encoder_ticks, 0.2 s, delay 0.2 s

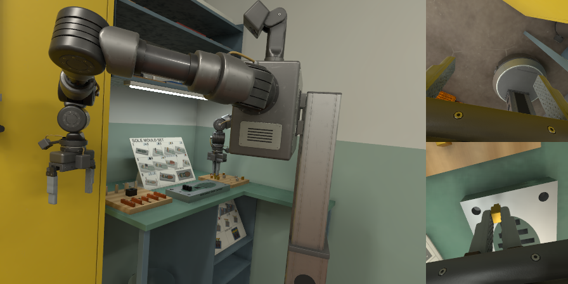R joints 88 74 -113 93 -64 -2 35, 408 -575 88, 0 -1 -100, -96 28 0, 12. L joints 101 45 -118 99 -69 5 143, 519 362 170, 0 0 -100, 0 -100 0, 110. Torso joints 867. Base. Camera -79 934 409, 32 -94 -9, -94 -33 8
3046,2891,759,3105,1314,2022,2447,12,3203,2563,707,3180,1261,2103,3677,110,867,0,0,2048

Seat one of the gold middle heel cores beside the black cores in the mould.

3049,2792,751,3194,1312,1984,2626,0,3200,2563,706,3179,1263,2101,3676,110,869,0,0,2048
